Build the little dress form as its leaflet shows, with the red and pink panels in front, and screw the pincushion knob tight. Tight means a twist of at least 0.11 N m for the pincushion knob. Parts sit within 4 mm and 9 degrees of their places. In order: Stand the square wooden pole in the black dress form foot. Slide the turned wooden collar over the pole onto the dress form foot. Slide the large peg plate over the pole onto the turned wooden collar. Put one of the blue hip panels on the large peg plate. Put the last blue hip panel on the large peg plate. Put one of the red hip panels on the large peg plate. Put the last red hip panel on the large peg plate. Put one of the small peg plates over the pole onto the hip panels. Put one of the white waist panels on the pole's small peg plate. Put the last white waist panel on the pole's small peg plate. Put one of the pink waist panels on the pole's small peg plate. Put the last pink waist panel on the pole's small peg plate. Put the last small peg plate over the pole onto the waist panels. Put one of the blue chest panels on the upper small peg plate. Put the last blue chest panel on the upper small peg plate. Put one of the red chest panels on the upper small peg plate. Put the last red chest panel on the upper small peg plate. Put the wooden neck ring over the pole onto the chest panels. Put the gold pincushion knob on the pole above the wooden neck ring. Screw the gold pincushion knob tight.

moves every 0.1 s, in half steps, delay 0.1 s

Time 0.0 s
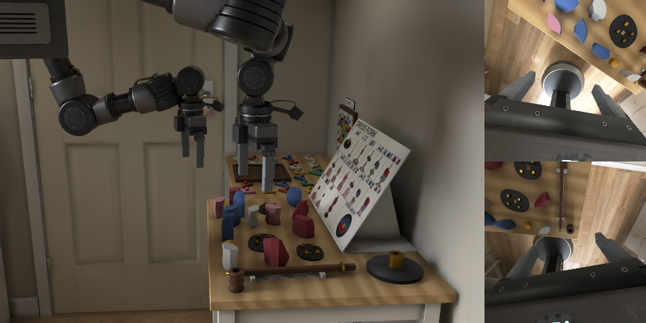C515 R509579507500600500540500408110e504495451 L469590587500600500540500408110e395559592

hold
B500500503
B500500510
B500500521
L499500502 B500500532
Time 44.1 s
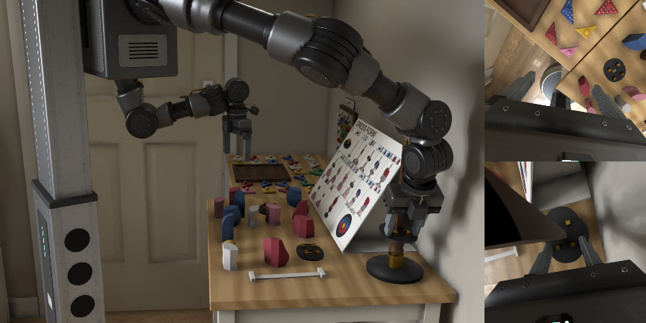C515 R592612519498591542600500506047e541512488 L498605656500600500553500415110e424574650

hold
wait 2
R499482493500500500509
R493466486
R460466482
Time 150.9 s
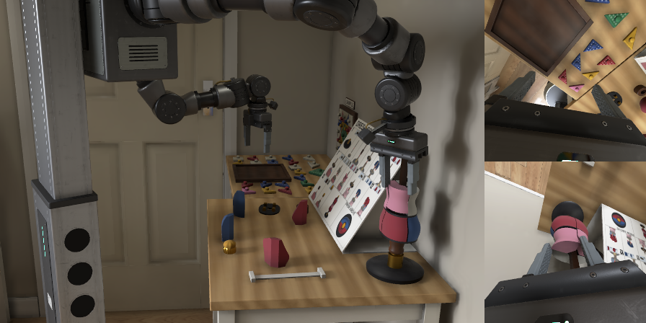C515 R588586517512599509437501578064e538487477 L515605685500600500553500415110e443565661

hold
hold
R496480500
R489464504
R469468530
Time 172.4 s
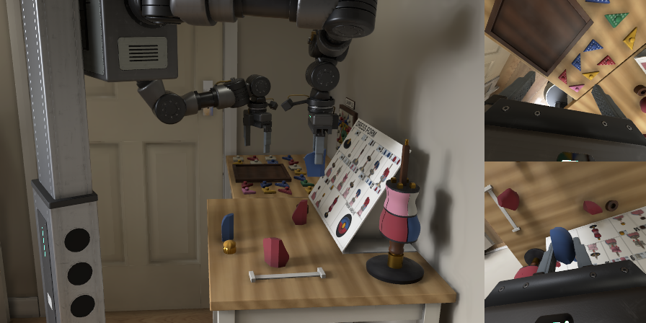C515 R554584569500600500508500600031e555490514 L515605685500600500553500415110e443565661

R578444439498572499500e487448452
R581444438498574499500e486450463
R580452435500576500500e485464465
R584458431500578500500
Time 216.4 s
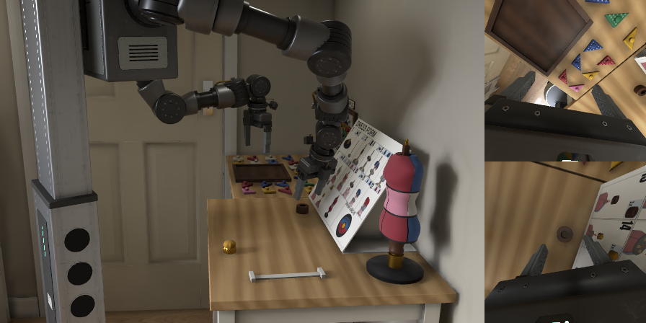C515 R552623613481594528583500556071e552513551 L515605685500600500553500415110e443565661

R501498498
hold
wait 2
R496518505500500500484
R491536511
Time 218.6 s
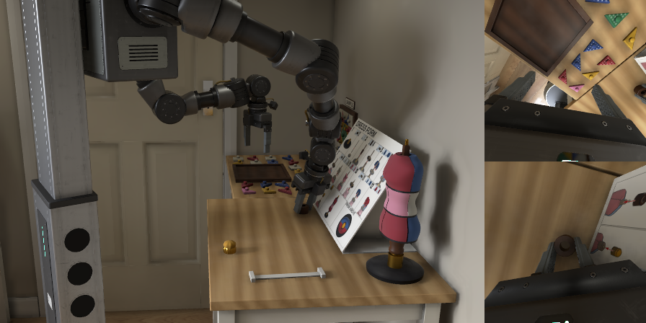C515 R549636617481594528583500556035e547524558 L515605685500600500553500415110e443565661

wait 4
R500480500
R502460495e519462487
R514436474500506500500
R525424445500510500500
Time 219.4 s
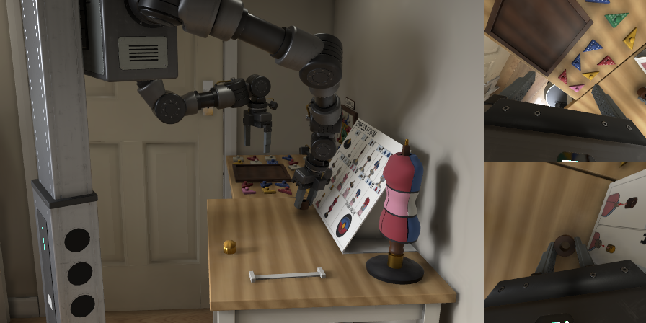C515 R549631616481594528583500556035e548520556 L515605685500600500553500415110e443565661

R534418425500512500500
R538424416500514500500
R540426413498514499500
R539426415497514501500e511436408
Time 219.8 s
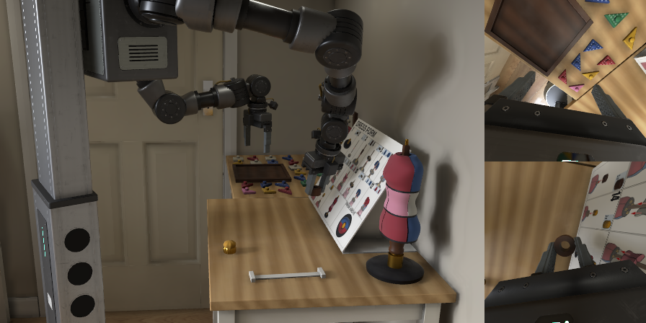C515 R556615601484594530588500547035e555507539 L515605685500600500553500415110e443565661

R541426415499514502500e504434409
R541428415499516502500e495442405
R540428413500516500500e488460400
R540426413500514500500e483466402
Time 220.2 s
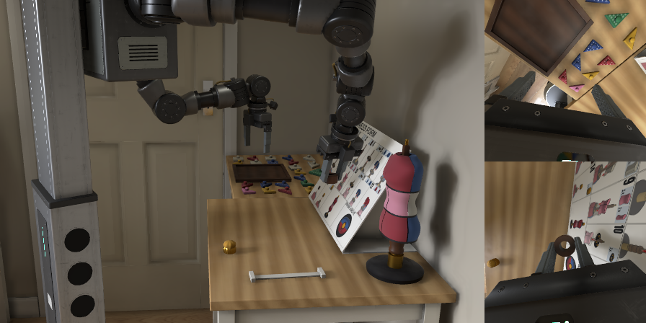C515 R564600584487594531593500538035e556495520 L515605685500600500553500415110e443565661

R541426411500514500500e479464407
R539426415500514500500e477456417
R541426415500516500500
R540428417499514502500
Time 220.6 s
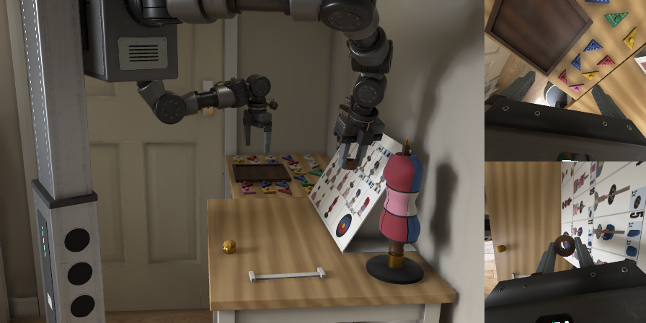C515 R572585566491594532596499528035e551487500 L515605685500600500553500415110e443565661

R541428415499514502500
R540426413500514500500
R540426413500516500500
R539428415500516500500
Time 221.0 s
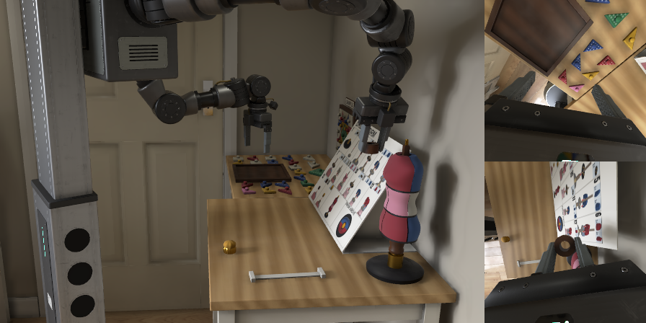C515 R581568546495594534599500516035e542480483 L515605685500600500553500415110e443565661

R538432421500514500500
R534438430500512500500
R526454448499510502500
R518470466497506501500
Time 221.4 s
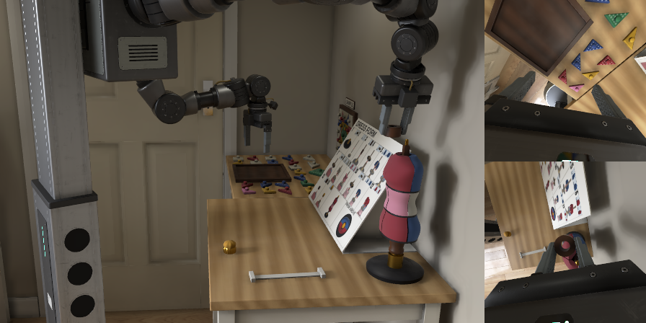C515 R587557533497594535600500508035e538478478 L515605685500600500553500415110e443565661

R512484483
R506492492
hold
R501498498
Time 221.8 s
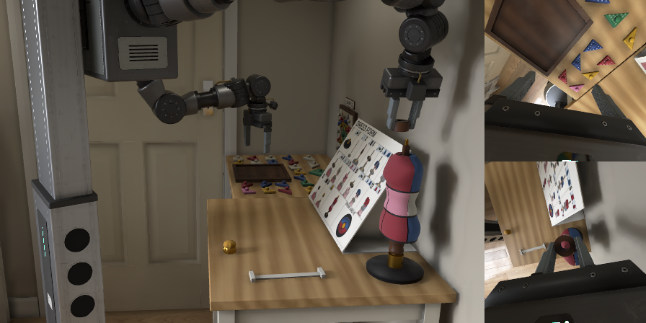C515 R589554529498594534600500507035e538476477 L515605685500600500553500415110e443565661

hold
hold
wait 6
R504504486503502499500
R509508476
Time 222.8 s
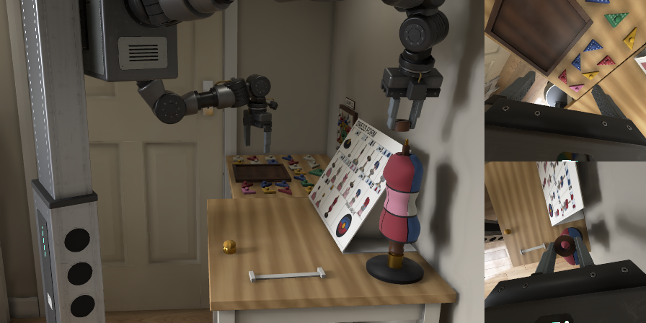C515 R590554529498594534600500507035e537477477 L515605685500600500553500415110e443565661

R511510467504502500500e495502496
R510510474e498500499
R506512483e498500499
R502514496
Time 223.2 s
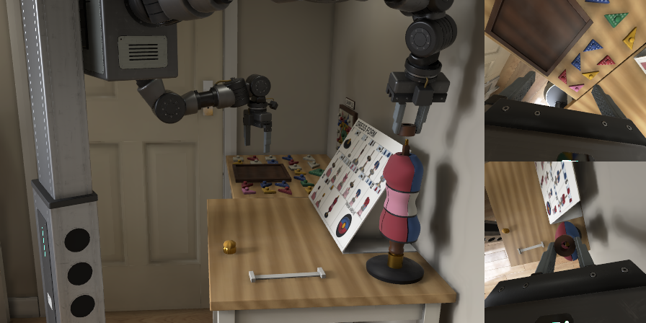C515 R591555524498593536600500505035e537477476 L515605685500600500553500415110e443565661

R499516502
R497518501
R498516499
R501514498
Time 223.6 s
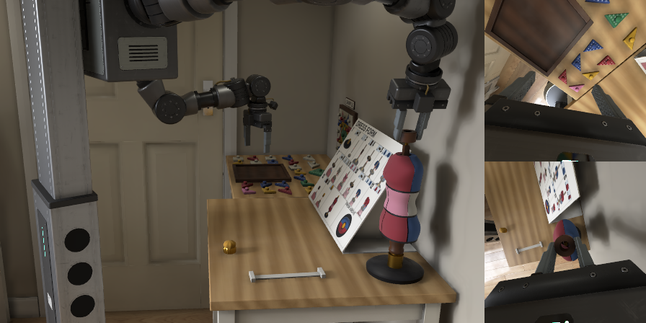C515 R592559523498593536600500505035e537478476 L515605685500600500553500415110e443565661

R500512500
R500510500e501512498
hold
hold
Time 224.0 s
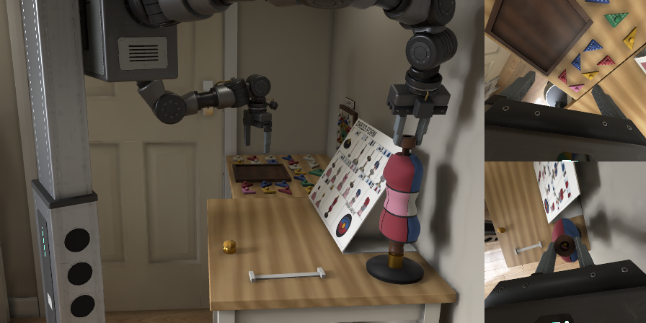C515 R592561523498593536600500505035e537479476 L515605685500600500553500415110e443565661

R500500500
hold
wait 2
R499508502
R497516501
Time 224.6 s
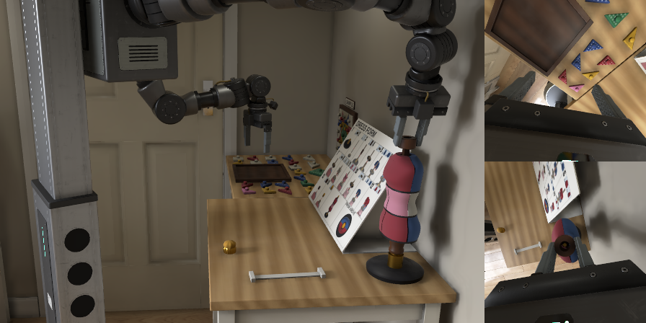C515 R592562523498593536600500505035e537480476 L515605685500600500553500415110e443565661

R498520499
R500516500
R500510500
hold
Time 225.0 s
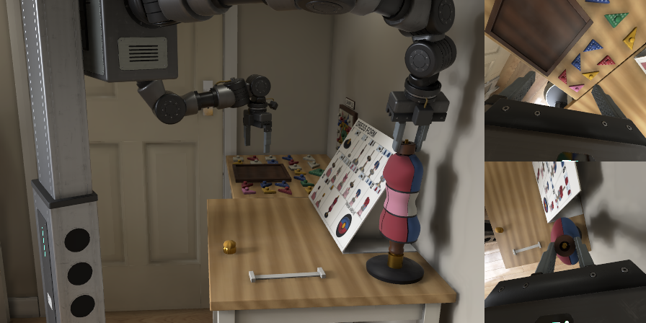C515 R592565523498593536600500505035e537481476 L515605685500600500553500415110e443565661

hold
R500500500500500500514
R500500500500500500510
hold
hold
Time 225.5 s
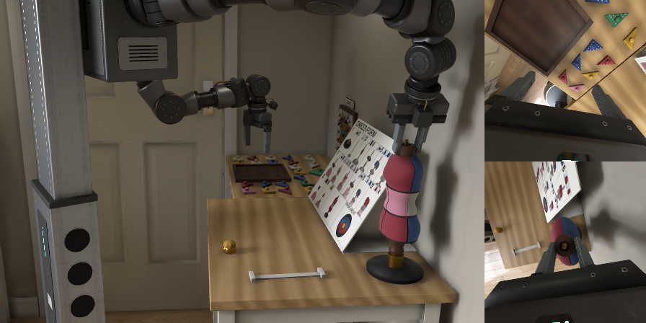C515 R592566523498593536600500505040e537481476 L515605685500600500553500415110e443565661

hold
hold
R501482494500500500504
R497462488500498500500
R479440488499490497500
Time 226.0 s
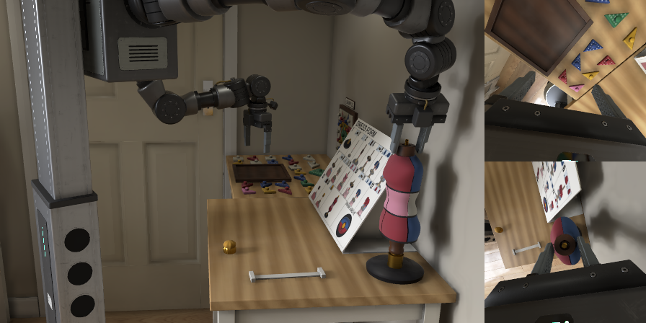C515 R592565523498593536600500505045e537481476 L515605685500600500553500415110e443565661

R456432495497478492500
R427450511493464486500
R403482524490452484500
R398522530490448484500
